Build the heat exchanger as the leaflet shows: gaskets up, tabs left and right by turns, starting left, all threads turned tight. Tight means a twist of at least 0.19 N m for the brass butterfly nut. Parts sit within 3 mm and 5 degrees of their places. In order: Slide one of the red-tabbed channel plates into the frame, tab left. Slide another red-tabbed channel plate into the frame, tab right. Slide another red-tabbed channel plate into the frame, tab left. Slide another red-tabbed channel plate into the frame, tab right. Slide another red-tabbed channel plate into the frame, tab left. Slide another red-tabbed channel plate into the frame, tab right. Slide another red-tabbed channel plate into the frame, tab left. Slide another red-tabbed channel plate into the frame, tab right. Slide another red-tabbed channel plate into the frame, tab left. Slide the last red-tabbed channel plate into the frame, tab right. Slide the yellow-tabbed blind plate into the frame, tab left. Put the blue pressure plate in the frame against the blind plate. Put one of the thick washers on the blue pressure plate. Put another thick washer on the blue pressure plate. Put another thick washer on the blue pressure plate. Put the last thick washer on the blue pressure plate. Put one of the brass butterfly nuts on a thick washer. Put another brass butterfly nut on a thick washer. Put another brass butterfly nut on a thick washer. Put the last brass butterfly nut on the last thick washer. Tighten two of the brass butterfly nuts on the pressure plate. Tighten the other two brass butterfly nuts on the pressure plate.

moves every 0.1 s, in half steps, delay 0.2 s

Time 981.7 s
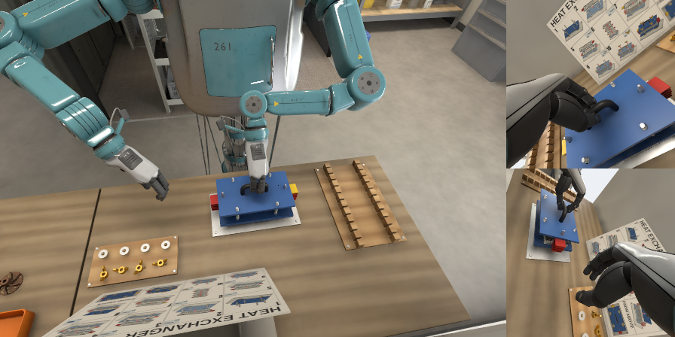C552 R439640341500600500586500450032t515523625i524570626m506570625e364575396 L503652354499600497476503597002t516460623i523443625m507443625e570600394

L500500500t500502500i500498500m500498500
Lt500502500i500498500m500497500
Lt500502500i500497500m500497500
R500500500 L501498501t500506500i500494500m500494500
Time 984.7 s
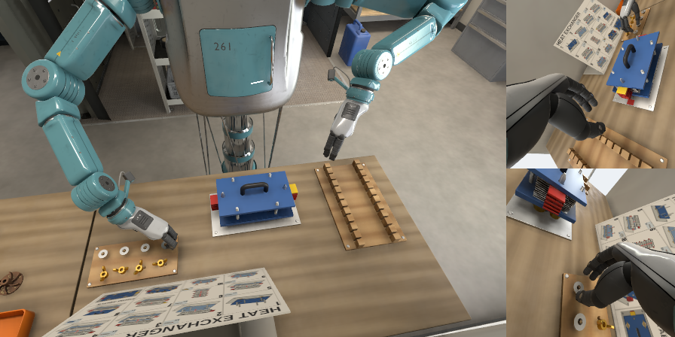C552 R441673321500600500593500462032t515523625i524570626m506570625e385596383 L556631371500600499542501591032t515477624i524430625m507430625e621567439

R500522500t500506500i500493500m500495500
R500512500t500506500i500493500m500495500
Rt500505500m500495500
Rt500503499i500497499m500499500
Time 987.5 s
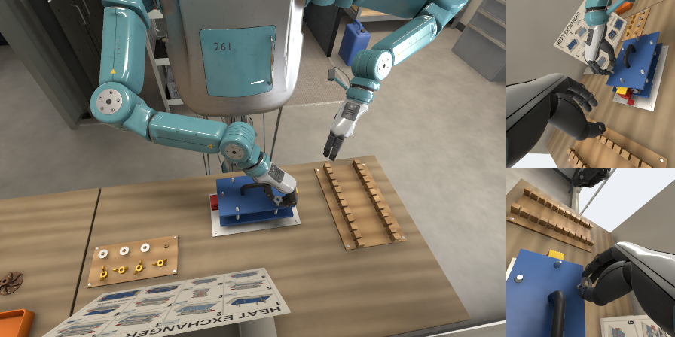C552 R519652343500600500594500466016t515531624i524562625m506562624e427598368 L556631371500600499542501591032t515477624i524430625m507430625e621567439

hold
hold
R500502500
R499508501
R499512501t501509498i499495499m500498500
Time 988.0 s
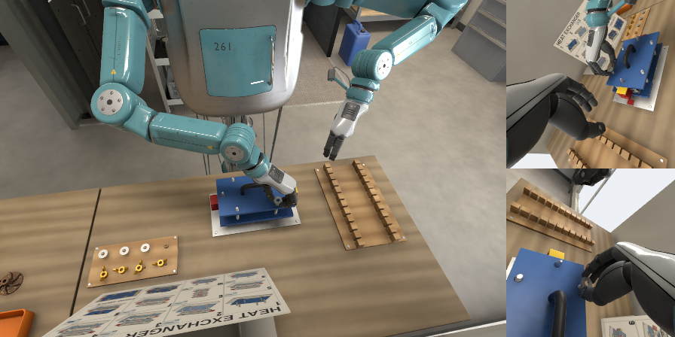C552 R519653343500600500594500466016t515531624i524562625m506562624e427598368 L556631371500600499542501591032t515477624i524430625m507430625e621567439

R499512499t500503500i500498500m500499500
R499510499t500499500i500501500m500501500
R500508500t500499500
Rt500498499i500502499m500502499
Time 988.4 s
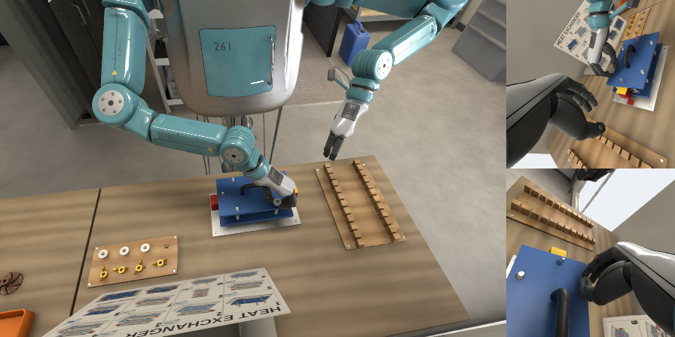C552 R519655343500600500594500466017t515531624i524563626m506563625e427599368 L556631371500600499542501591032t515477624i524430625m507430625e621567439

Rt500498500i500502500m500503500
R500500500t500495500i500506500m500505500
R500498500t501493500i500507500m500505501
R500492500t501493500i500507500
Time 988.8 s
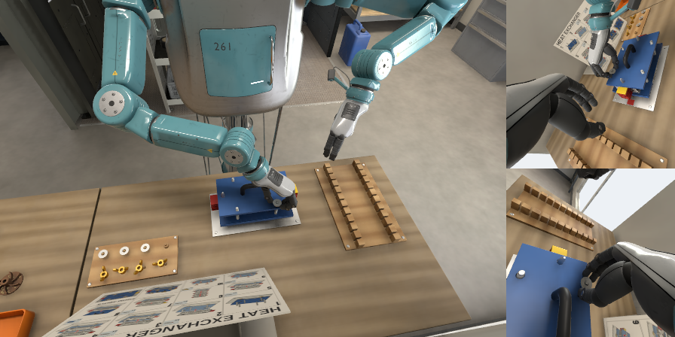C552 R519656343500600500594500466023t515528624i524566625m506566624e427599368 L556631371500600499542501591032t515477624i524430625m507430625e621567439

R497476500t500497500i500502500m500502501
R492460497t500500501
R478448494
R461442490t500501500i500499500e458468485
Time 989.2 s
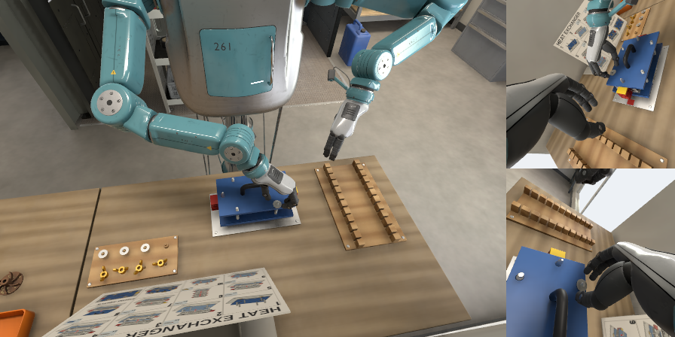C552 R518651343500600500594500466034t515522624i524571625m507570625e425598367 L556631371500600499542501591032t515477624i524430625m507430625e621567439

R430456481e432468492
R402476475500502500500e412476506
R381490470e399480518
R372498467e399478527
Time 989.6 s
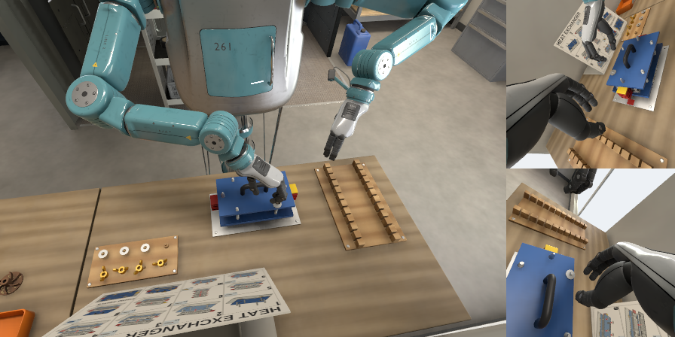C552 R504642339500600499594500466032t515523624i524570625m507570625e412592366 L556631371500600499542501591032t515477624i524430625m507430625e621567439

R369502466e404476533
R369508466501502501500e411476537
R375522467
R381536467500502500500
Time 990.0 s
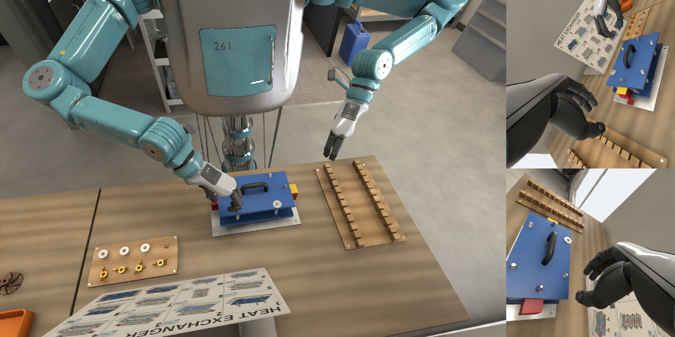C552 R477642332500600499594500465032t515523624i524570625m507570625e391587373 L556632371500600499542501591032t515477624i524430625m507430625e621567439

R383554470500502500500
R386564470
R386570470
R389570470500502500500
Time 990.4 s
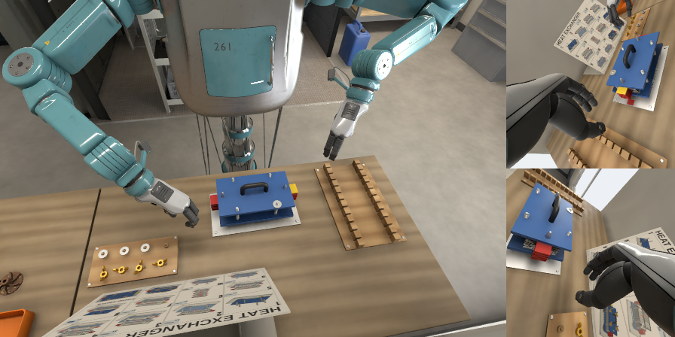C552 R452652325501600500593499464032t515523624i524570625m507570625e380587381 L556631371500600499542501591032t515477624i524430625m507430625e621567439

R402566475
R420562479
R449546487
R475530494
